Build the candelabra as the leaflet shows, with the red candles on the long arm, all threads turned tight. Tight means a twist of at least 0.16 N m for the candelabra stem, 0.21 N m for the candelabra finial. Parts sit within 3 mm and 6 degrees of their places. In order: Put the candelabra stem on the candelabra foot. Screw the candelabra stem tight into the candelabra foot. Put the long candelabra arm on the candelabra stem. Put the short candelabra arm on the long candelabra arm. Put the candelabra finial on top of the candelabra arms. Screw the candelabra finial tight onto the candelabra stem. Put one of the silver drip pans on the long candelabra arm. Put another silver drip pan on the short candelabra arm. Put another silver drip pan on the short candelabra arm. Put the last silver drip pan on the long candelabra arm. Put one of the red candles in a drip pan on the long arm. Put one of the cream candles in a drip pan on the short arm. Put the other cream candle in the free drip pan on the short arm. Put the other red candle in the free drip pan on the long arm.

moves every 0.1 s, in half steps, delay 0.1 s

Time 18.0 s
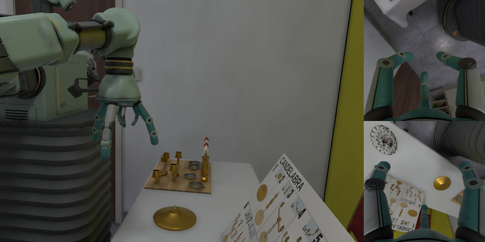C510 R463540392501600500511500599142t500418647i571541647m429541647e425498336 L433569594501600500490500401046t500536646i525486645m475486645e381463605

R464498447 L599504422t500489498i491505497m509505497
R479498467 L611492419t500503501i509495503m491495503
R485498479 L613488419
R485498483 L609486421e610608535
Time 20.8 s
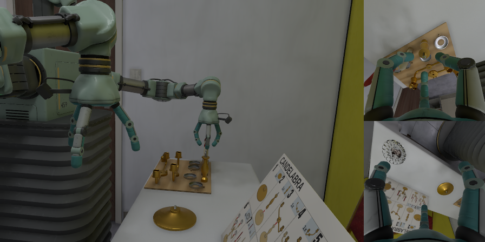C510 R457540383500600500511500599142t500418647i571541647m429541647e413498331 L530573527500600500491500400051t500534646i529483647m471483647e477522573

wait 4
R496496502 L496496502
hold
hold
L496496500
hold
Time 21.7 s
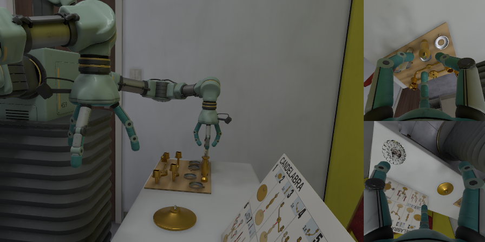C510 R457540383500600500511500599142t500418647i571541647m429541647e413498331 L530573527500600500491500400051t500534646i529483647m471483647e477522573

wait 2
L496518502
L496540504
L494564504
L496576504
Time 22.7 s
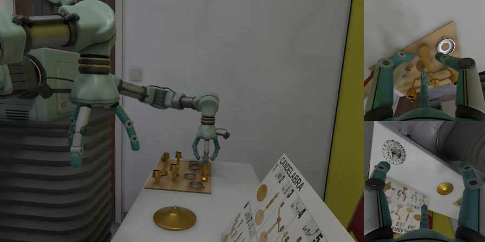C510 R457540383500600500511500599142t500418647i571541647m429541647e413498331 L529592527500600500491500400051t500534646i529483647m471483647e475533572

L498550500
L498536502
L498520502
hold
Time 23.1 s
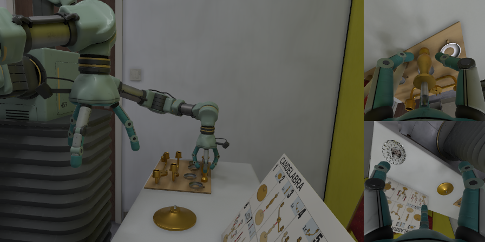C510 R457540383500600500511500599142t500418647i571541647m429541647e413498331 L530599527500600500491500400051t500534646i529483647m471483647e474536571

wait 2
Lt500497500i496502500m504502500
Lt500496500
Li496503500m504502500
Lt500496500i496503500m504503500
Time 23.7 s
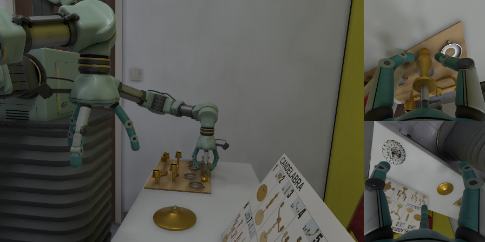C510 R457540383500600500511500599142t500418647i571541647m429541647e413498331 L529600527500600500491500400046t500532646i526485647m473485647e474537571

Lt500496500i496503500m504503500
Lt500496500i496502500m504503500
Lt500496501i496502500m505502500
Lt500496501i496502500m505502500
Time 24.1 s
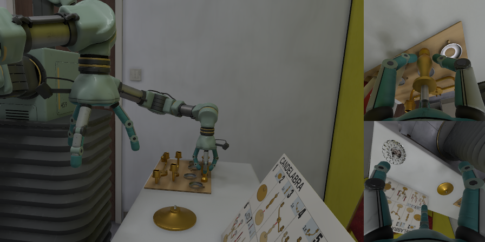C510 R457540383500600500511500599142t500418647i571541647m429541647e413498331 L529600527500600500491500400035t500527646i522488647m478488647e474537571

Lt500496500i495502500m505502500
Lt500498499i498501499m502501499
Lt500491496i488507494m511507494
Lt500483492i479512487m521512487
Lt500478489i473515483m526515483
Lt500479490
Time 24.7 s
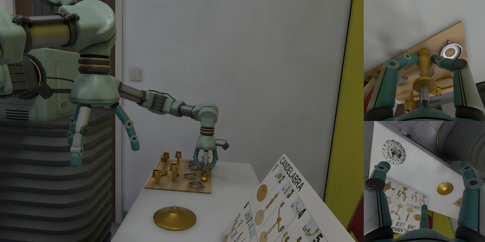C510 R457540383500600500511500599142t500418647i571541647m429541647e413498331 L529600527500600500491500400028t500523646i519489646m482490646e474537571

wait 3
L498496500
hold
L498494500
hold
hold
L498488500
L498480500
L498472500
L498468500500498500500
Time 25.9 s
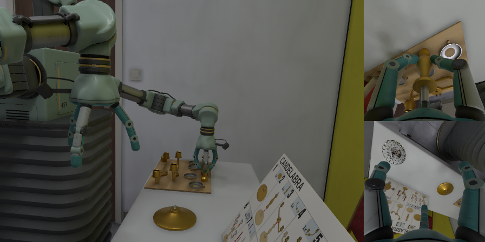C510 R457540383500600500511500599142t500418647i571541647m429541647e413498331 L530599527500600500491500400028t500523646i519489646m482490646e474536571

L496454496500496500500e506486498
L493440488500492500500e510480496
L485434469500482500500e514470493
L476438449500470500500e519470483
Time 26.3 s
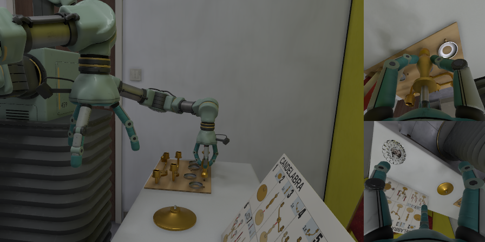C510 R457540383500600500511500599142t500418647i571541647m429541647e413498331 L529592526500600500494500400028t500523646i519489646m482490646e475533571

L469454431500460500500e521482473
L467468423500454500500e521492465
L465480419500452500500e522496459
L464482417500452500500e522492457
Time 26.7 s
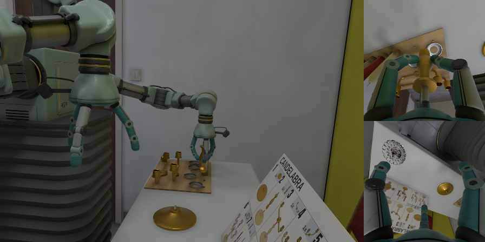C510 R457540383500600500511500599142t500418647i571541647m429541647e413498331 L525585515500600500516500401028t500523646i519489646m482490646e478530567

L465484419500452500500e524492453
L465484419498452500500e522498451
L465484419498452500500e522494451
L465484419500452500500e522496445
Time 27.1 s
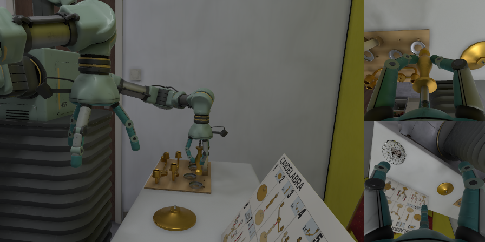C510 R457540383500600500511500599142t500418647i571541647m429541647e413498331 L520583502500600500542500409028t500523646i519489646m482490646e482530560

L465484419500452500500e522494443
L465484419500452500500e521494439
L465484421500450500500e519496437
L465484421500450500500e517494437
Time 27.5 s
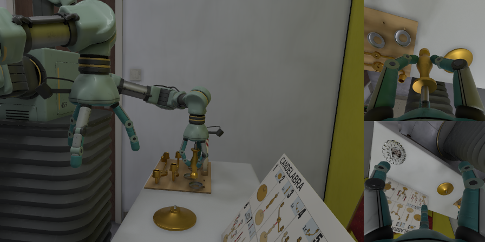C510 R457540383500600500511500599142t500418647i571541647m429541647e413498331 L515581490500600500562500422028t500523646i519489646m482490646e484529553

L465484421500452500500i475515484m526514484e515494435
L465484419498452500500e515488433
L465484419498452500500e513490433
L465484419500452500500e511492427
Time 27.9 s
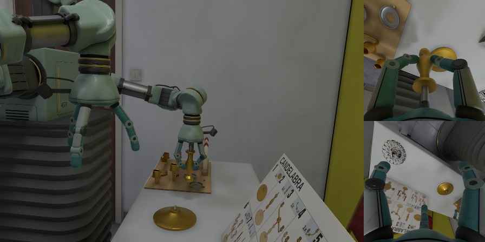C510 R457540383500600500511500599142t500418647i571541647m429541647e413498331 L509579475500600500583500445028t500523646i519489646m482489646e488527540

L465484421500452500500e509492428
L465484421500452500500e507490424
L465488423500452500500e503494428
L467496425500454500500e501494428
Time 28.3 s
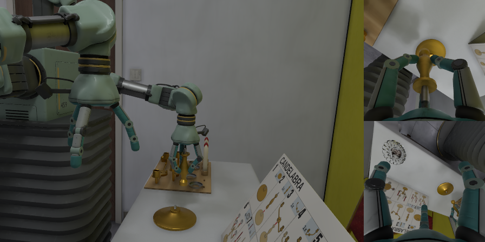C510 R457540383500600500511500599142t500418647i571541647m429541647e413498331 L504578461500600500595500470028t500523646i519489646m482489646e489526529

L471518439500462500500e496512442
L480540455498472500500e492526456
R498496504 L487550477e491532476
L494548490e494522490
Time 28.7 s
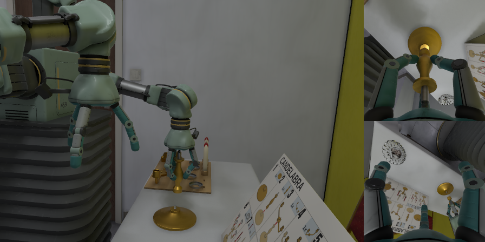C510 R457540383500600500511500599142t500418647i571541647m429541647e413498331 L500582451500600500600500490028t500523646i519489646m482489646e488529521

L496532500e498508494
L496516502
hold
L498498502
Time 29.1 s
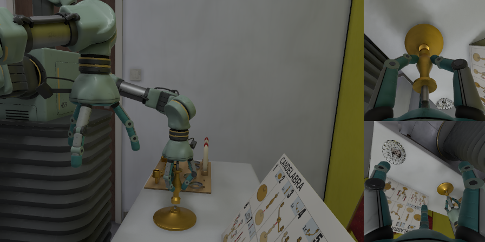C510 R457540383500600500511500599142t500418647i571541647m429541647e413498331 L499588450499600499600500492028t500523646i519489646m482489646e488530520

L498498502
hold
hold
hold
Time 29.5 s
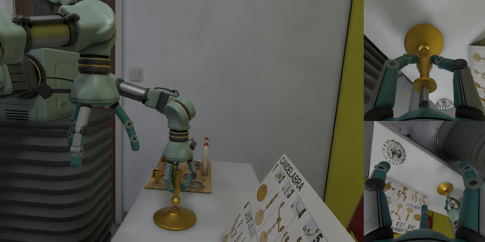C510 R457540383500600500511500599142t500418647i571541647m429541647e413498331 L499588450500600499600500491028t500523646i519489646m482489646e488530520

L498496502
hold
hold
L498498504
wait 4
